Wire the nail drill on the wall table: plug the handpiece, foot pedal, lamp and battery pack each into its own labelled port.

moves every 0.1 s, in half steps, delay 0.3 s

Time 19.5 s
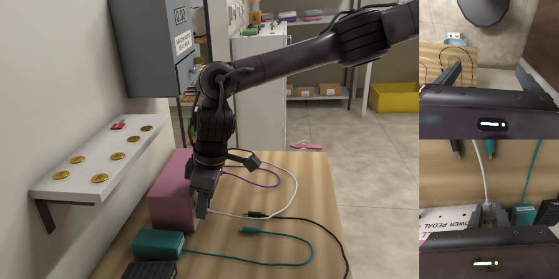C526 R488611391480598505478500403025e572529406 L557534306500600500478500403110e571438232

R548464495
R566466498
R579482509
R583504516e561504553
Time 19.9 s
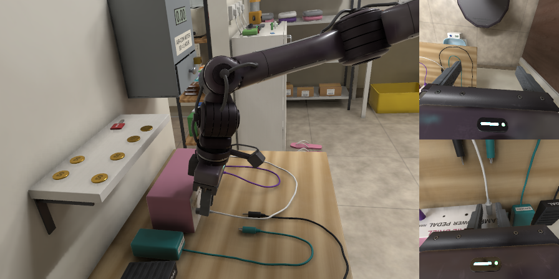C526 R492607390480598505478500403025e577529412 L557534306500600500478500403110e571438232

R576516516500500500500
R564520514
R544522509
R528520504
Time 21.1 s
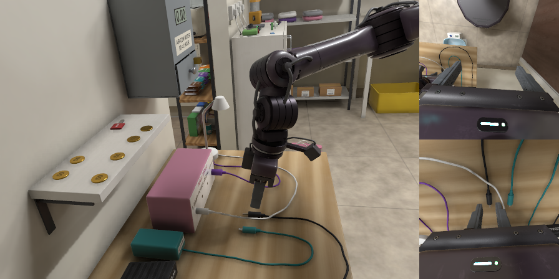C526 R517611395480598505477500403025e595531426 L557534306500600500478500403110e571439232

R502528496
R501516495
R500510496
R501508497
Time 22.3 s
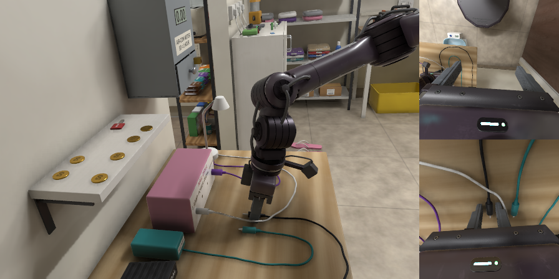C526 R516620394479598505478500402025e595535424 L557534306500600500478500403110e571439232

hold
hold
hold
R503488498
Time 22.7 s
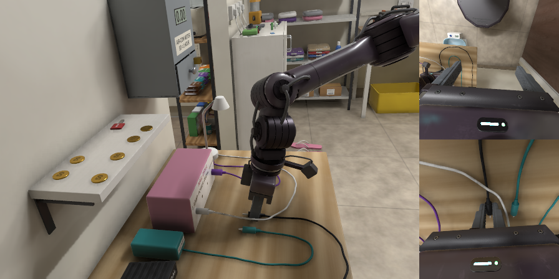C526 R516620394479598505478500402012e595535424 L557534306500600500478500403110e571439232

R503472498
R499450503
R498432508
R491436528
R480460560500502500500
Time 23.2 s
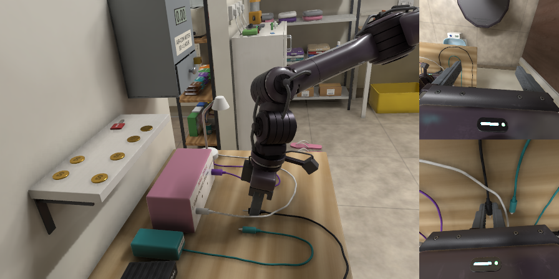C526 R516615395479598505478500402012e595533426 L557534306500600500478500403110e571439232

R468488581
R458508580e481486495
R455522558
R454528532
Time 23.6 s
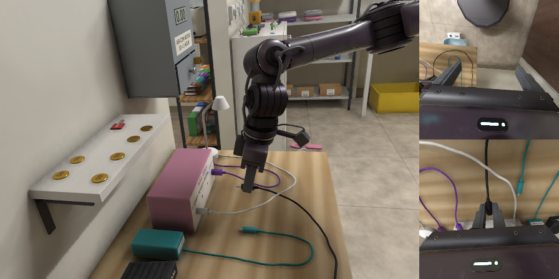C526 R513606404479598505478500403012e595529427 L557534306500600500478500403110e571439232

R462524510
R474508503
R487500501
R496498500
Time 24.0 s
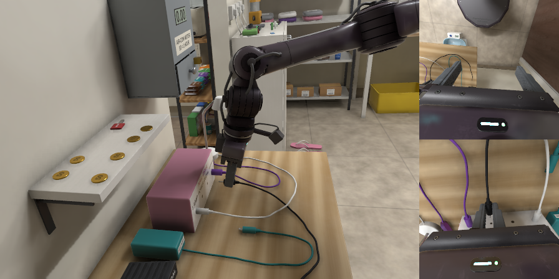C526 R502612415480598504478500403012e588528423 L557534306500600500478500403110e571439232

hold
hold
hold
R496498500
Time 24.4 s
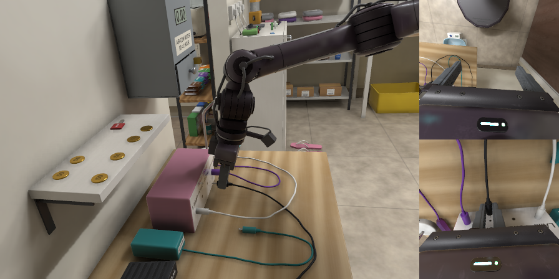C526 R500612416479598505478500403012e586528422 L557534306500600500478500403110e571438232

R489498502
R488498503
R489498502
R487496501
R485496502
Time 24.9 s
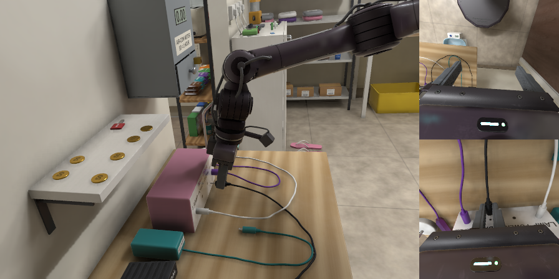C526 R498612416479598505478500403012e584528420 L557534306500600500478500403110e571438232

R483496503
R481496504
R481494504
R480494502
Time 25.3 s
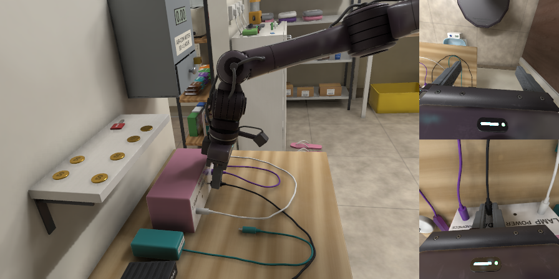C526 R495612417480598505478500403012e581527418 L557534306500600500478500403110e571438232

R483494503
R483494503
R489494502
R497494499
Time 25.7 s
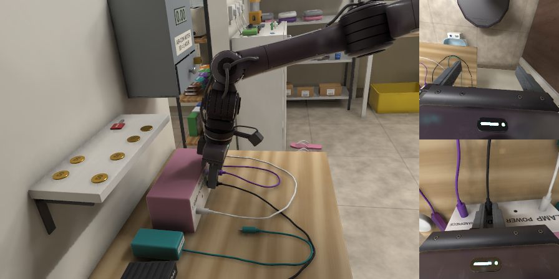C526 R493612417481598504478500402012e578527415 L558533306500600500478500403110e571438232

R502494499
R505494497
hold
hold
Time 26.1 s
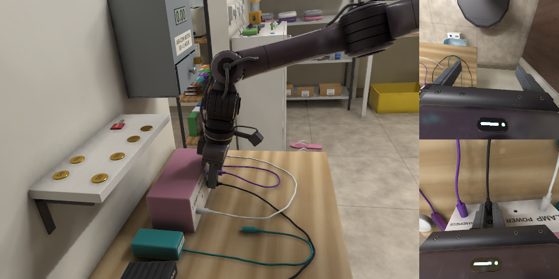C526 R493612417480598505478500403012e580527417 L557534306500600500478500403110e571439232

R503494498500500500513
hold
hold
hold
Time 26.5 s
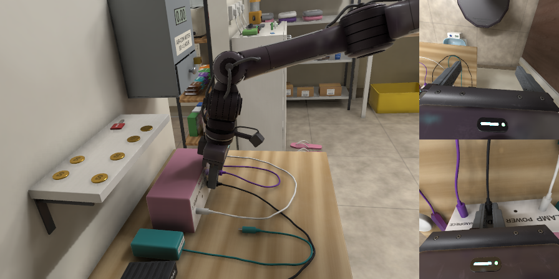C526 R493612417479598505478500403012e580527417 L557534306500600500478500403110e571439232

hold
hold
R505498497
R515484494
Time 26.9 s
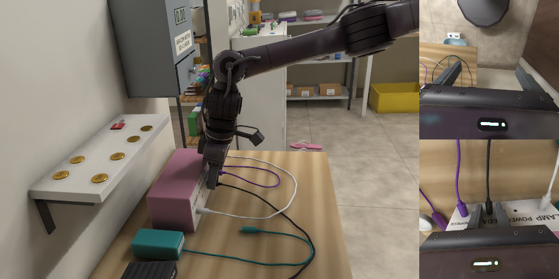C526 R494611417480598505478500403025e581527417 L557533306500600500478500403110e571438232

R528468488
R540462474
R548464456
R544482433
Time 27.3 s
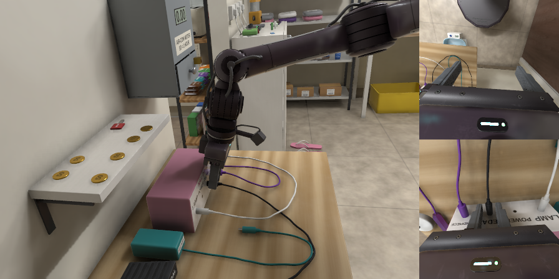C526 R496609417480598505478500403025e584527420 L557534306500600500478500403110e571439232

R537498416e506510499
R533508409e498512492
R529508411
R528512421
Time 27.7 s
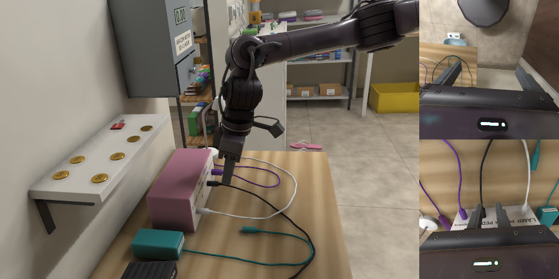C526 R505604405479598505478500403025e589528424 L558533306500600500478500403110e571438232

R524516433e486502487
R517520453e486496492
R511518471
R508512486
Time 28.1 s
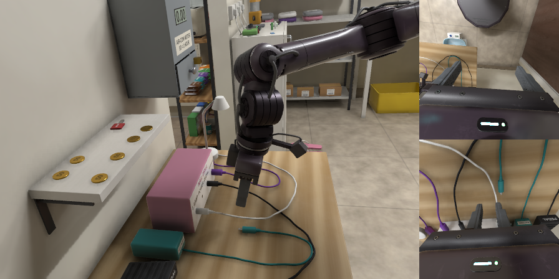C526 R511607387480598505477500403025e588530422 L557534306500600500478500403110e571438232

hold
hold
hold
hold
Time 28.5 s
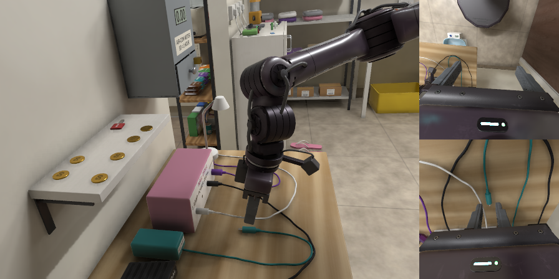C526 R513610382480598505477500403025e587531421 L557534306500600500478500403110e571439232

R502500499
hold
hold
R501498502
hold
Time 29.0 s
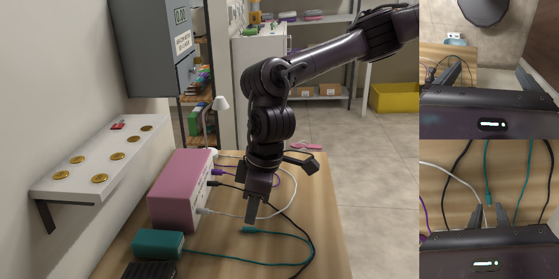C526 R513611382480598505478500403025e587531421 L557534306500600500478500403110e571439232

R502498499
R499498498
R485502495
R470506492500498500500
R464506491500496500500
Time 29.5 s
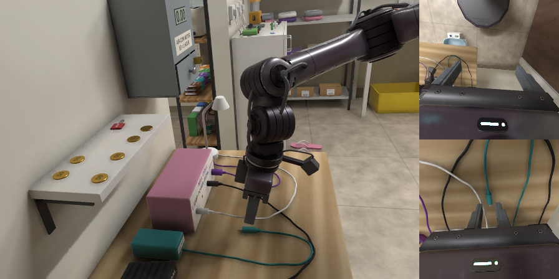C526 R513611382480598505478500403025e587531421 L557534306500600500478500403110e571439232

R465508492500496500500
R481522495
R497532499
R509524508
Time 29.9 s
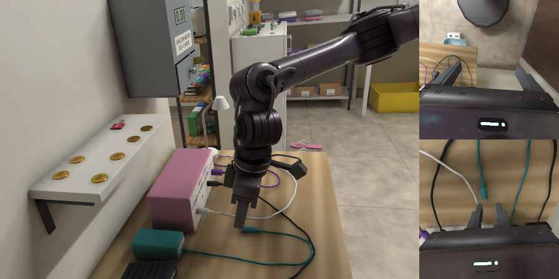C526 R505612381480598504480500402025e582532416 L557534306500600500478500403110e571438232

R515506514
R529502511
R538504501
R530508496
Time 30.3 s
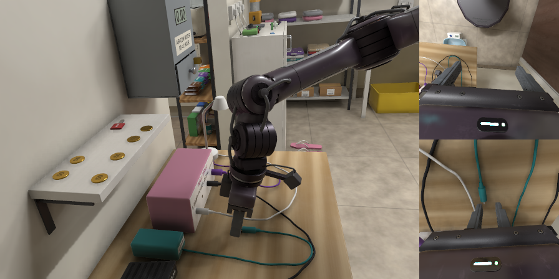C526 R506617382480598504480500402025e583533416 L557534306500600500478500403110e571439232

R515512498
R505510501
R503506501
hold
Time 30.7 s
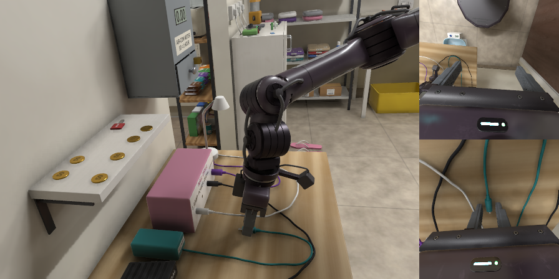C526 R512619383480598504480500402025e587534419 L557533306500600500478500403110e571439232

hold
hold
R502498499500500500475
hold
hold
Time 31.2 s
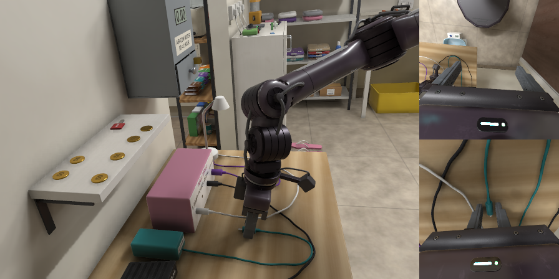C526 R512620383480598504480500402025e587535419 L557534306500600500478500403110e571439232

hold
hold
hold
R502488499
R502472499
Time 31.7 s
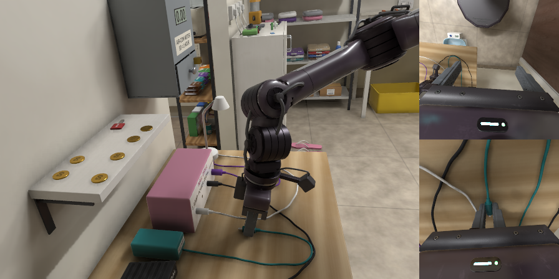C526 R512620383480598504480500402012e587535419 L557534306500600500478500403110e571439232

R501452502
R499434505e493472511
R492436526
R480458560500502500500
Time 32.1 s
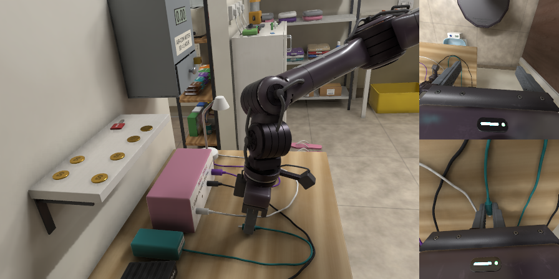C526 R512617383480598504480500402012e587533420 L557534306500600500478500403110e571439232

R468486576500504500500
R460510574
R454524557
R455528531
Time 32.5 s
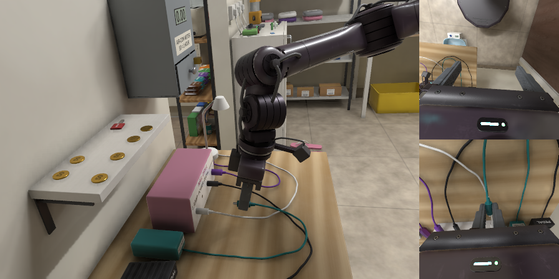C526 R508606392480598504479500402012e587528423 L557534306500600500478500403110e571439232

R464522509501502502500
R473510502
R487500501
R496498500
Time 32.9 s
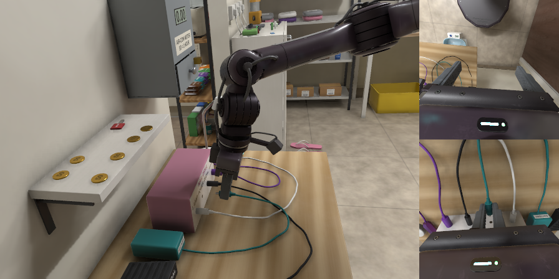C526 R498611403480598504478500402012e582528418 L557534306500600500478500403110e571439232

hold
hold
hold
R497496499
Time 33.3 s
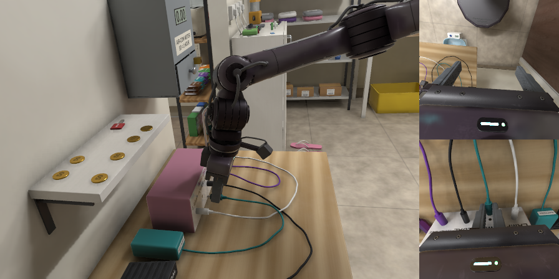C526 R495612403480598505477500403012e580528417 L557534306500600500478500403110e571439232

R492496502
R488496503
R488498503
R485498502
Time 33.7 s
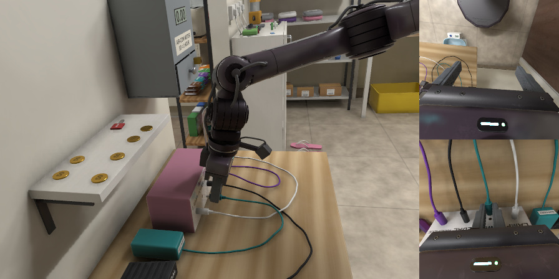C526 R494612403479598504477500403012e579528416 L557534306500600500478500403110e571439232

R481498504
R479496503
R477494504
R477494504
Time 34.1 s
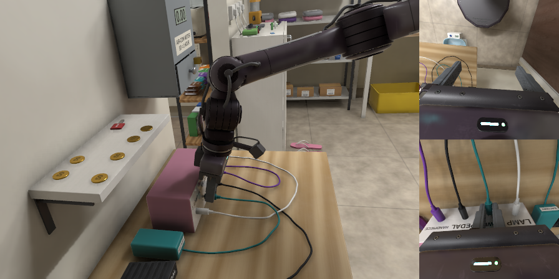C526 R492612404480598504478500403012e577527414 L557533306500600500478500403110e571439232

hold
R489494502
R498494501
R502494499
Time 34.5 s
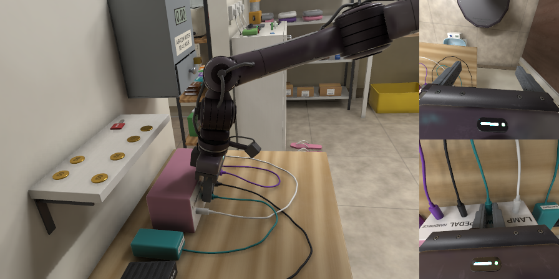C526 R490612404482598504478500403012e574527410 L558533306500600500478500403110e571439232

R505494497
R505494497501500502500
hold
hold
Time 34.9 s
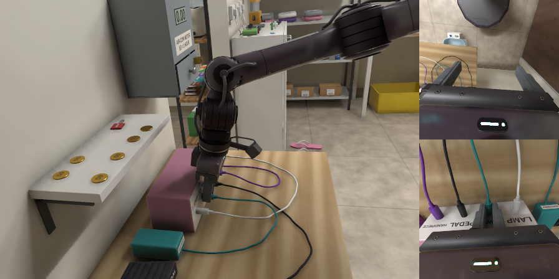C526 R490612404480598505477500403012e576527413 L557534306500600500478500403110e571439232

hold
R503494498500500500528
hold
hold
hold
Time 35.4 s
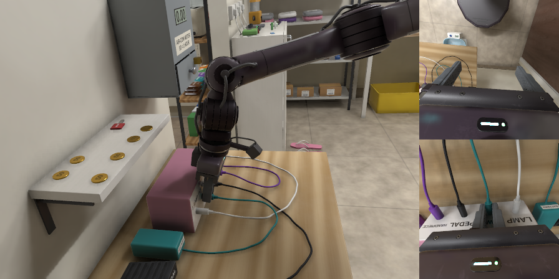C526 R490612404480598505477500403012e576527413 L557534306500600500478500403110e571439232

hold
hold
R503496498
R514480496
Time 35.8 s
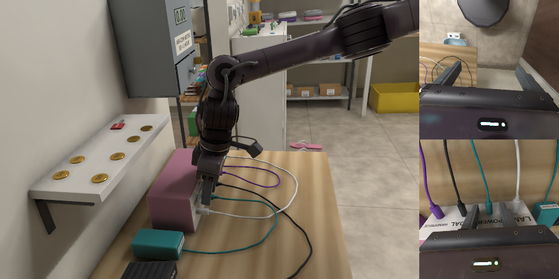C526 R491612404480598505477500403040e576527413 L557533306500600500478500403110e571439232

R524462493
R539446491e524482533
R553434488e533476541
R563432484e535464544
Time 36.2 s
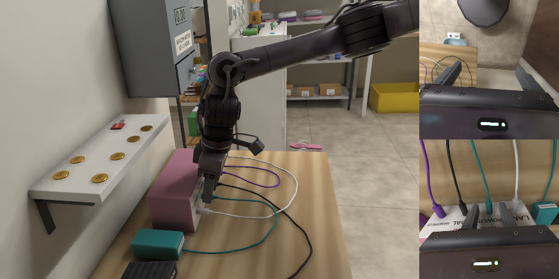C526 R493608404480598505477500403040e578526416 L557534306500600500478500403110e571439232

R566438482e535452544
R561448485e527450535
R550458487e521458525
R536470491e514468515
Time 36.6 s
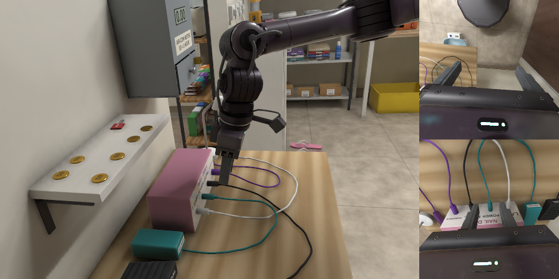C526 R505594401479598505477500403040e587518426 L557534306500600500478500403110e571439232

R524482493e507480508
R511490496e502488503
R505496497
hold
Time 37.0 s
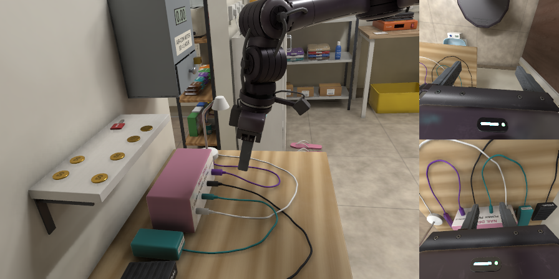C526 R514587399480598505477500403040e591511431 L557534306500600500478500403110e571438232

hold
hold
hold
hold
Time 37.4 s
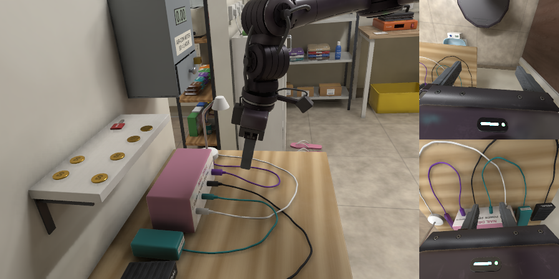C526 R514587399480598505477500403040e591510431 L557534306500600500478500403110e571439232

hold
hold
hold
hold
